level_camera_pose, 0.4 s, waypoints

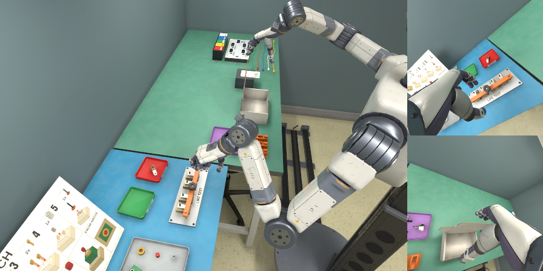R 246 512 1074, 0 100 0, -76 0 66, 96, tips 15 -12 123, 21 106 124, 4 106 125, -13 107 122, -28 104 102. L 18 704 606, 0 100 0, 98 0 -20, 60, tips 15 -9 124, 24 -84 125, 7 -84 125, -10 -40 66, -22 -39 59. Camera 886, 0 67 74, 100 0 0
R562628518500600500424500566096t500500500i500500500m500500500r500500500l500500500 L505676402500600500598500480060t500500500i500500500m500500500r500500500l500500500

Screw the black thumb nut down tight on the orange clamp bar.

done
